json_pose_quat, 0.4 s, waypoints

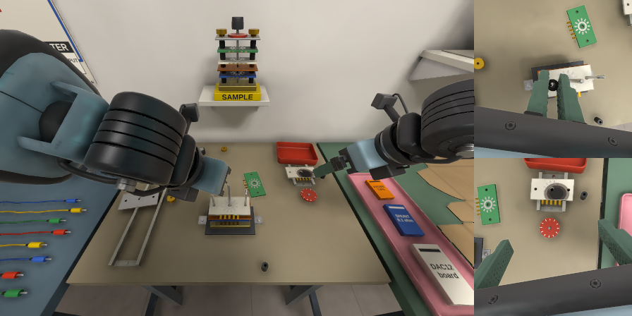R 494 -241 158, 48 12 -87, 27 -96 1, 108. L 445 55 162, 47 -17 -86, -34 -94 1, 12. Base. Head 0 43. Camera 217 0 443, 73 0 -68, 0 -100 0
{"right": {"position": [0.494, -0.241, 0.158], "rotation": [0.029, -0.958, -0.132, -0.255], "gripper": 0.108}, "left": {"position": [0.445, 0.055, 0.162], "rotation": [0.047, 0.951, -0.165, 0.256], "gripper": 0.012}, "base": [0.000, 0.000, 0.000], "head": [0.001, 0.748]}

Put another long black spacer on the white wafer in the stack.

{"right": {"position": [0.493, -0.242, 0.157]}, "left": {"position": [0.445, 0.055, 0.127], "gripper": 0.000}, "head": [0.001, 0.747]}
